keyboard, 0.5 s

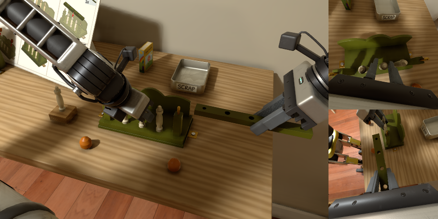R 182 334 378, -55 82 17, 30 0 96, 21. L -42 414 495, 36 81 47, 79 0 -61, 29. Base. Camera 471, 1 63 78, 100 -2 0

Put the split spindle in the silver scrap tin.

R> x21 L> x29
